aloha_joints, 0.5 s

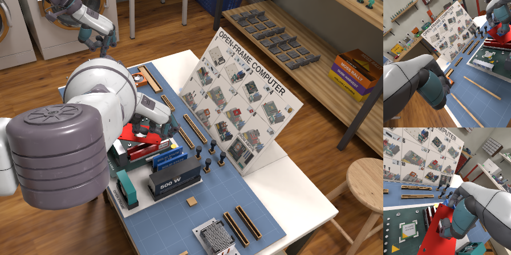R joints 126 30 -122 108 -124 79 -60, 737 -108 122, 1 -3 -100, 84 -55 2, 23, tips 24 27 134, 26 87 136, 9 55 79. L joints 140 61 -131 120 61 -41 53, 679 249 183, 0 0 -100, -95 33 0, 0, tips 30 -54 100, 26 -60 154, 8 -54 93. Torso joints 470. Camera 501 -738 926, 33 58 -75, 91 -41 8
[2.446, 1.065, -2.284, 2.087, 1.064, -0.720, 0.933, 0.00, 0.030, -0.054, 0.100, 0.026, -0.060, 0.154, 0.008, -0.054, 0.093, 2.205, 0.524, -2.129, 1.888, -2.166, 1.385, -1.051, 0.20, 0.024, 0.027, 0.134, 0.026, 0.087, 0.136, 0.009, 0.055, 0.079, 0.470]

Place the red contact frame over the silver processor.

[2.444, 1.064, -2.284, 2.086, 1.062, -0.720, 0.935, 0.00, 0.030, -0.054, 0.101, 0.026, -0.059, 0.154, 0.008, -0.054, 0.094, 2.198, 0.481, -2.145, 1.826, -2.281, 0.984, -1.476, 0.07, 0.025, 0.036, 0.132, 0.027, 0.078, 0.133, 0.008, 0.056, 0.080, 0.470]
